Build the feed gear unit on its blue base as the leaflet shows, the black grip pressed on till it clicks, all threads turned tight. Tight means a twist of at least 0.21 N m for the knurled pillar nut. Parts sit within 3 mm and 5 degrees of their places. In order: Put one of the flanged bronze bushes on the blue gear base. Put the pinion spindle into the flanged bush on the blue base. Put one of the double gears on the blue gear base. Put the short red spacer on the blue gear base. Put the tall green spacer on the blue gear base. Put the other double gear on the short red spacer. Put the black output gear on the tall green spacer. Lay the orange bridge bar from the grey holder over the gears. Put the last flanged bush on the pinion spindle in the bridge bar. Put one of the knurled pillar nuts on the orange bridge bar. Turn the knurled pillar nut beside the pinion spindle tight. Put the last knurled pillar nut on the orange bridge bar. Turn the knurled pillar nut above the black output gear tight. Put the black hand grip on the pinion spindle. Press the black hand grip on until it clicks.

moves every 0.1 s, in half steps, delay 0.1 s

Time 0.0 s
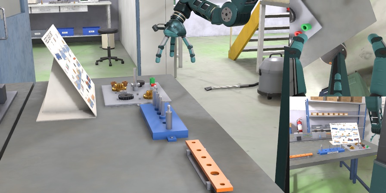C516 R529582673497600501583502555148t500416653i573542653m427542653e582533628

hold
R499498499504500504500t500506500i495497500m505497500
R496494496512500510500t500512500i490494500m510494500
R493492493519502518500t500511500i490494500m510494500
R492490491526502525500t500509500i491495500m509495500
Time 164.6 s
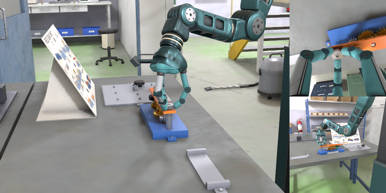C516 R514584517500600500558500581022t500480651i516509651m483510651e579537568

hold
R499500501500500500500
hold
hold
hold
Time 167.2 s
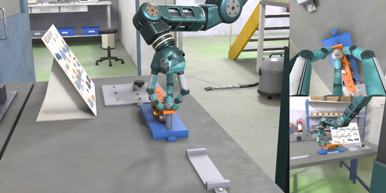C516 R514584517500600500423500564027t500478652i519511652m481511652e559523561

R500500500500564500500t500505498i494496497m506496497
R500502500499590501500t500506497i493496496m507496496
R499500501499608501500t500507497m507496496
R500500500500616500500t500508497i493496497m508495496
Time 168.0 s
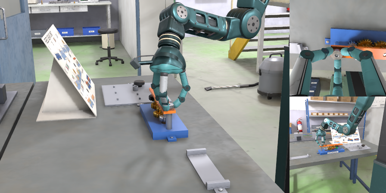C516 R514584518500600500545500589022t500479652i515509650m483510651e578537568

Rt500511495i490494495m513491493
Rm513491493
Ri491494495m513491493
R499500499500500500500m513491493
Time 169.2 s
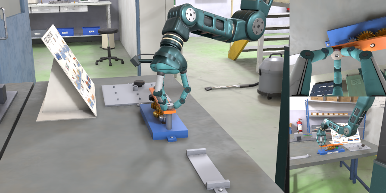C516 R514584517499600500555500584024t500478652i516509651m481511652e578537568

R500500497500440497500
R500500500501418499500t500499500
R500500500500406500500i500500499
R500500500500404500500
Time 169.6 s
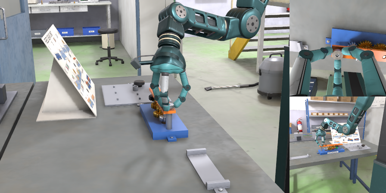C516 R514584517499600500508500600027t500477652i517510651m480511652e571534567

R500500500500406500500
R500500500500408500500
R499500499501416499500
R499498499501428499500
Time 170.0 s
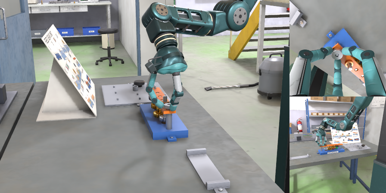C516 R514585517499600500441500581027t500477652i518510650m481511652e561526562

R500498500500456500500
R500500500500484500500
hold
hold
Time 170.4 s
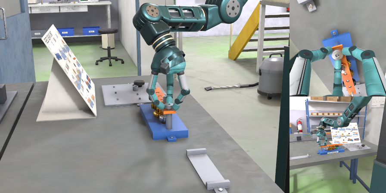C516 R514584517499600500421500562027t500477652i518510650m481511652e558522560

Rt500500501i503502502m500500501
R500500500t500503501i500500502m503499501
Rt500504501
Rt500503500i497498501m504498500
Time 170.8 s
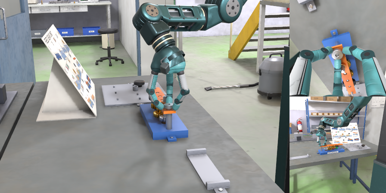C516 R514584517500600500421500562026t500478653i518511652m482511653e558523560

Rt500500499i496498500m501500499
Ri496498500m500500499
Rt500513495i488493493m514492493
Rt500525488i475486483m527484483
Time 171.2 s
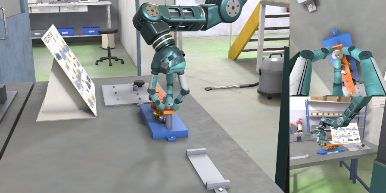C516 R514584517499600500422500562023t500479652i516509652m483510652e558523560

Rt500527486i472484479m530482479
Ri473484480m529483480
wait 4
R500498500
hold
hold
R500498500500534500500
R500498500500568500500i473484480m527483481
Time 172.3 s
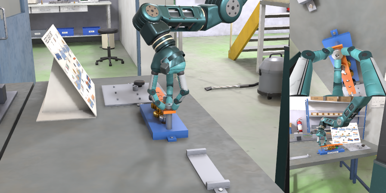C516 R514585517500600500428500570020t500480652i515509651m484509652e559524561

R501498501499578501500t500527485i472483479m530482478
R501498501499580501500t500530482i469481475m533479474
R501498501500580500500t500533479i466480471m536478469
R501498499500576500500t500534478i466479469m538477467
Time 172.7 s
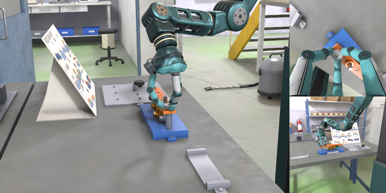C516 R514585517500600500472500596020t500480652i514508651m484509652e568532566

R501496499499558501500i466480470m538477467
R500500500500488500500i466480470m538477467
Rm537477467
Rm537476467
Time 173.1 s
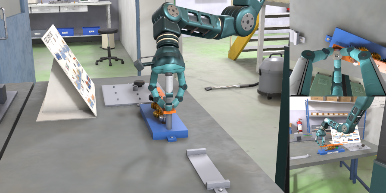C516 R514585517500600500488500599019t500480652i513508651m484509652e569532566

Ri467480471m537476468
Ri467480471m537476467
Rt500527485i474484480m530481478
R503498500t500510496i490494495m511493495
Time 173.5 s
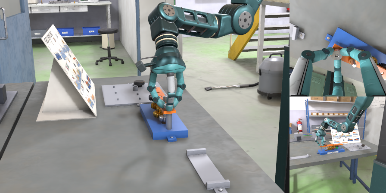C516 R514585517500600500487500599020t500480652i514508651m484509652e569532567

Rt500499500i500500501m500500501
R501498499t500499500i501500500m499500500
Rt500499499i501500499m499501499
R500498500t500499499i501501499m499501499
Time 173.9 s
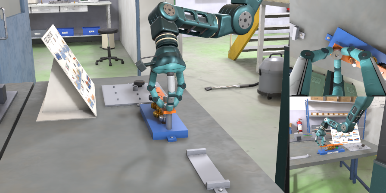C516 R514584517500600500487500599025t500478653i516509652m482511653e569532566

R501496501t500495499i505503499m496502499
R500482506t500495500i507504500m496503500
R499466517t500497500i506503501
R498456545495502507500
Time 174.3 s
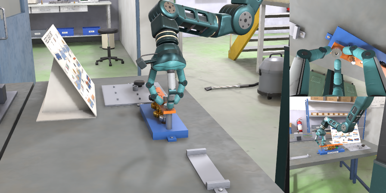C516 R514580519500600500487500599035t500473652i522513651m478513652e569533567

R498458578492502512500
R499470602488504522500
R500482612484506533500
R501494616487506536500
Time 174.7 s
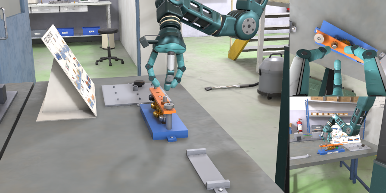C516 R513573539483598491490507599036t500473652i523513652m477513652e581540580

R500502617493508534500
R497506615499510525500
R494510612504512513500
R494514612507514505500
